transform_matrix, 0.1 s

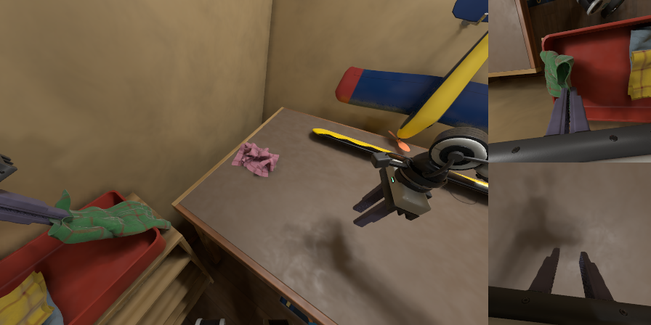R 375 -330 876, 3 14 -99, 91 -41 -3, 37. L 306 384 998, 22 -13 -97, -80 54 -26, 3. Base. Head 0 45. Camera 151 0 1311, 71 0 -71, 0 -100 0
right matrix: 0.411 0.911 0.034 0.375 0.901 -0.412 0.136 -0.330 0.138 -0.025 -0.990 0.876; gripper: 0.037
left matrix: -0.560 -0.798 0.223 0.306 -0.828 0.545 -0.131 0.384 -0.018 -0.258 -0.966 0.998; gripper: 0.003
base: 0.000 0.000 0.000
head: 0.002 0.786

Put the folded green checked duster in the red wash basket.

left matrix: -0.560 -0.808 0.181 0.282 -0.828 0.549 -0.114 0.400 -0.007 -0.214 -0.977 0.979; gripper: 0.006
head: 0.005 0.785
